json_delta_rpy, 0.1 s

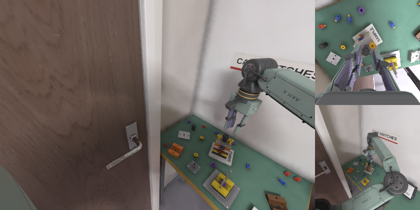R 742 -2 174, -1 0 -100, -57 -82 0, 25. Base. Camera 231 48 548, 70 45 -55, 54 -84 0

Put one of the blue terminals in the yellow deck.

{"arm": {"position": {"x": 20.4, "y": 3.7, "z": -10.3}, "rotation": {"roll": 0.0, "pitch": 0.0, "yaw": -2.1}}}
